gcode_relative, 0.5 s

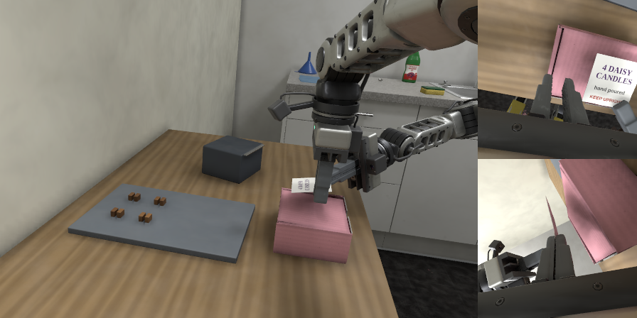R 462 -3 105, 46 87 -18, -25 -7 -97, 0. L 455 103 119, 0 0 -100, 28 -96 0, 15. Base. Camera 348 676 374, 38 -86 -35, -90 -43 7

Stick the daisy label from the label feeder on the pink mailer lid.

T1 G91 G1 X-13.4 Y10.4 Z-0.5 A0.3 B0.3 C1.1 S0.0
